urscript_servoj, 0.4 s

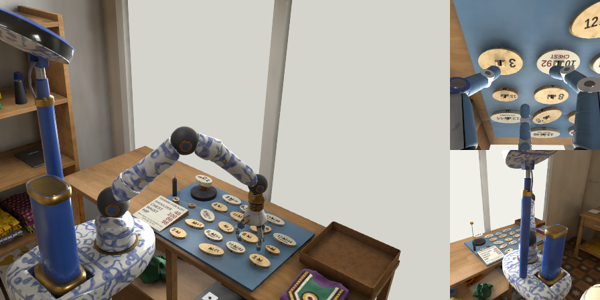R joints 41 41 1 90 -1 49 -100, 455 -336 935, 1 0 -100, 49 87 0, 84, tips 0 -50 147, 43 25 146, -43 25 147. Torso joints 579. Base. Camera -684 -1087 1960, 70 57 -43, 64 -77 4
servoj([0.7236, 0.7140, 0.0260, 1.5701, -0.0201, 0.8511, -1.7521])
rq_move(105)
set_thumb([0.000, -0.050, 0.147])
set_index([0.043, 0.025, 0.146])
set_middle([-0.043, 0.025, 0.147])
set_torso([0.579])
set_base([0.000, 0.000, 0.0000])

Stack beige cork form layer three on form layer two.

servoj([0.8192, 0.8031, 0.0243, 1.4940, -0.0255, 0.8342, -1.8454])
rq_move(104)
set_index([0.043, 0.024, 0.146])
set_middle([-0.044, 0.025, 0.147])
set_base([0.000, 0.000, -0.0001])
